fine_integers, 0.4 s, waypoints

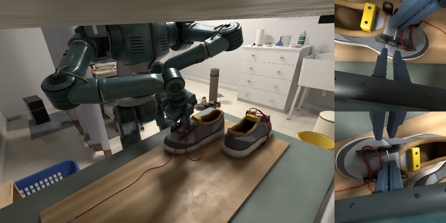R 381 -5 115, -20 39 -90, -5 91 41, 2. L 318 1 110, 54 4 -84, -1 -100 -5, 12. Base. Camera 832 -354 447, -77 46 -45, 53 85 -6
38146,-483,11525,1281,-28869,-6136,241,31759,50,10985,-29728,404,-8680,1240,0,0,0

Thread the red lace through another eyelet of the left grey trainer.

36993,-330,11332,1261,-28887,-6188,0,32123,106,10771,-29732,407,-8668,1240,-60,-29,-1
